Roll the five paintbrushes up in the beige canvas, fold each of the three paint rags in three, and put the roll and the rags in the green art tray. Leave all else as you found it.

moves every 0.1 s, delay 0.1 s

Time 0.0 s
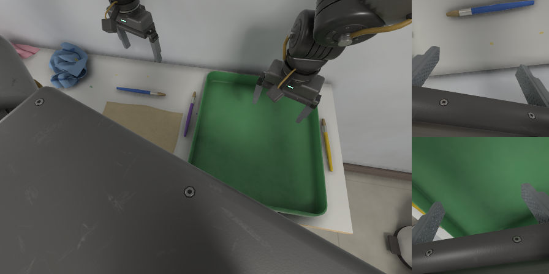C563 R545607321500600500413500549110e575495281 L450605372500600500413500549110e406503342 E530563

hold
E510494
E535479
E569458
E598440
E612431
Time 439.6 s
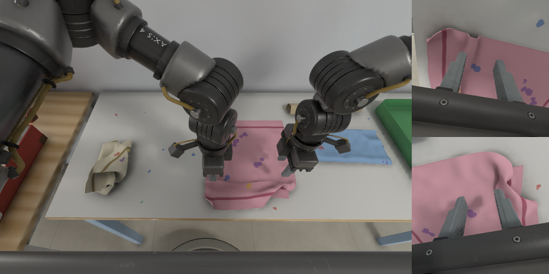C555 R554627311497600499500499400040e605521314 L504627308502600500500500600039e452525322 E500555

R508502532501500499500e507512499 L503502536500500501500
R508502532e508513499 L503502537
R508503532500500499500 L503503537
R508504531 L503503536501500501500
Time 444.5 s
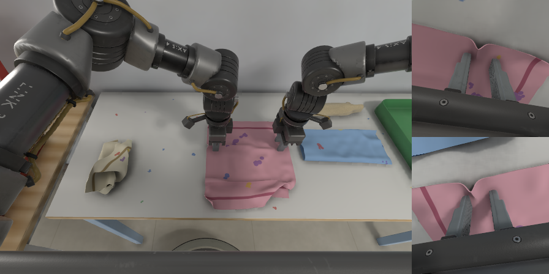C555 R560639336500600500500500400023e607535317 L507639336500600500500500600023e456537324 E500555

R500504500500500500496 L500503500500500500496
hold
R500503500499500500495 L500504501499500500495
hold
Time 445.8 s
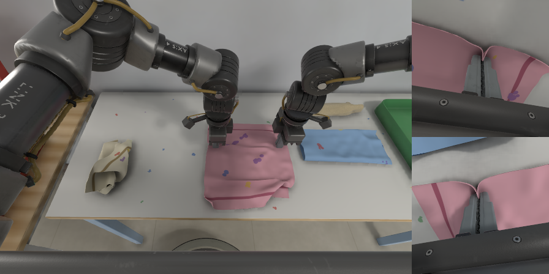C555 R560639336500600500501500400002e607536317 L507639336500600500500500600002e456537324 E500555

hold
L499503501
R501503500499500500504 L499503501500500500504
hold
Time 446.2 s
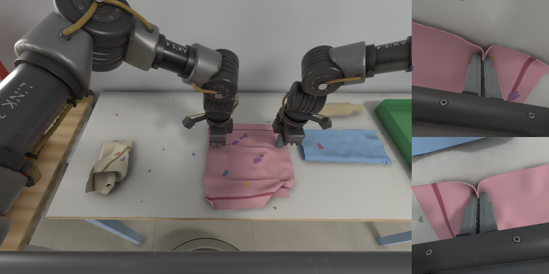C555 R560639336500600500500500400002e607536317 L507639336500600500500500600002e456537324 E500555

hold
hold
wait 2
R501494499 L499494501
R501484499500500499500 L499484501
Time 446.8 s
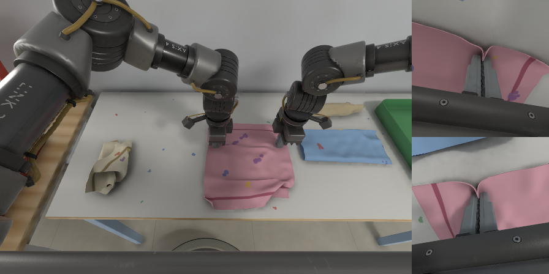C555 R560639336500600500500500400002e607535316 L507639336500600500500500600002e455537324 E500555

R501475500 L499475501
R501472500 L499472500499500500500
R500471500 L499471500
R500470501 L500470501
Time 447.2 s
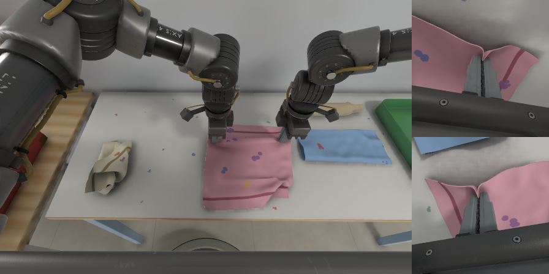C555 R560628336500600500500500400002e609528314 L506628336500600500500500600002e453529323 E500555

R500469501e501476493 L500469501
R500468501 L500468501
R500468500 L499468501e499475493
R500468501 L499468501
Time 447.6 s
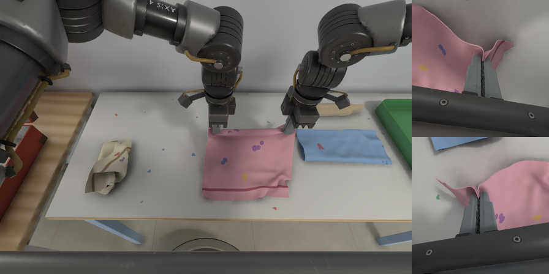C555 R560618336500600500500500400002e609522312 L506618336500600500500500600002e452523322 E500555

R501469501 L500468501
R500469502500499500500 L500468501
R500467504 L500468504501499501500
R500466506501500500500 L500467506
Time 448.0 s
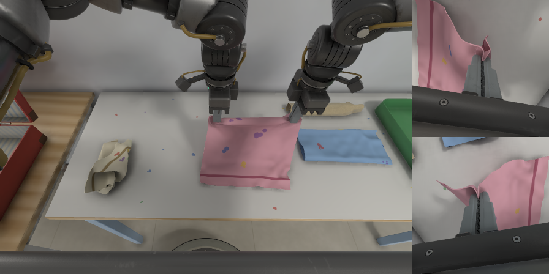C555 R560603337500600500501500400002e610512308 L506603337500600500500500600002e451512318 E500555

R500466508502500500500e496478491 L500466508502500500500
R500466508502500500500e495477491 L500465508
R500466509502500499500e495478491 L499466509502500500500
R500467509e493477490 L499467509
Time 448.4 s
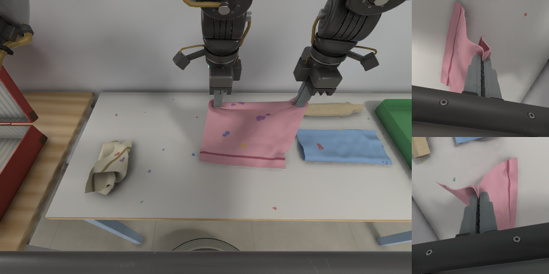C555 R560592340500600502500502400002e609506305 L506592340500600502500498600002e451506315 E500555

R500472510501500500500e490476489 L500472510
R500477511501500500500e490479491 L500477511501500500500
R500480512502500500500 L500481512502500500500
R500482512 L500482512
